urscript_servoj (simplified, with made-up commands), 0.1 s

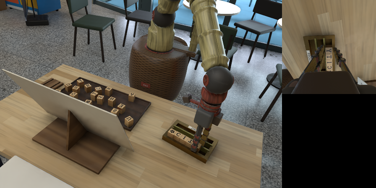R joints -33 40 24 60 0 57 -47, 647 397 51, -1 -1 -100, 98 -19 -1, 34. Torso joints 177. Base. Camera 1265 405 668, -75 -30 -59, -42 90 7
servoj([-0.5702, 0.6909, 0.4116, 1.0471, 0.0022, 0.9985, -0.8120])
rq_move(189)
set_torso([0.177])
set_base([0.000, 0.000, 0.0000])

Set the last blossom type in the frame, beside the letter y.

servoj([-0.5705, 0.6838, 0.4077, 1.0482, 0.0021, 1.0085, -0.8117])
